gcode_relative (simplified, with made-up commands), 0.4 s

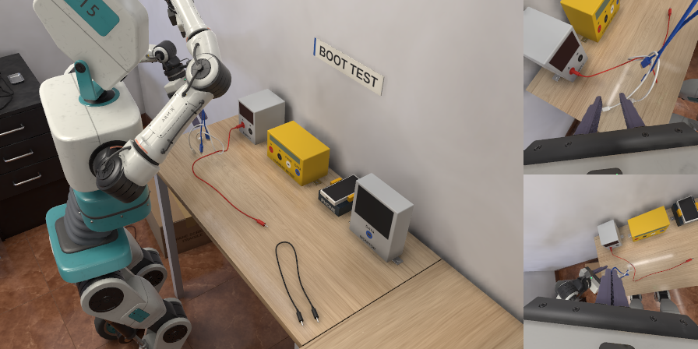R 395 124 430, 34 26 -91, -24 -91 -34, 2. L 410 242 106, 26 -36 -90, -74 -67 5, 42. Base. Camera -68 -1217 1109, 34 69 -63, 90 -44 0

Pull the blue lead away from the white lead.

T1 G91 G1 X0.0 Y0.0 Z0.0 A0.0 B0.0 C0.0 S0.4
T2 G91 G1 X-22.8 Y-22.3 Z7.2 A-3.7 B-3.7 C-15.9 S41.7
